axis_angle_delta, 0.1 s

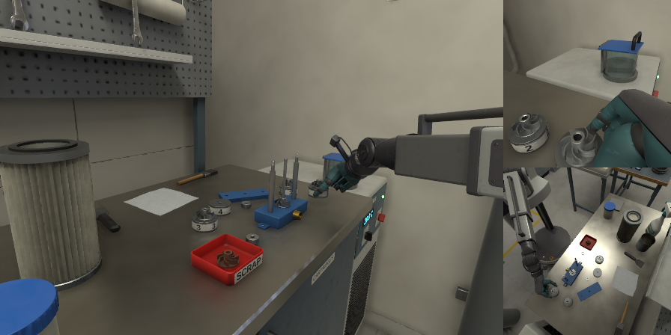R 716 -405 41, 61 20 -77, 29 -96 -1, 28, tips 14 12 123, 15 77 123, 7 32 75, -8 28 68, -16 30 59. Base. Camera 330 340 319, 64 -72 -26, -74 -67 4

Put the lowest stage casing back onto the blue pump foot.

position: -1.1 2.2 3.4; rotation: -0.21 -0.72 0.67 0.1; gripper: 1.3; thumb: 0.2 2.1 -0.4; index: 0.2 -2.1 -0.3; middle: 0.1 0.0 -0.3; ring: 0.0 0.0 -0.4; little: 0.0 0.1 0.0
base: 0.0 0.0 0.0
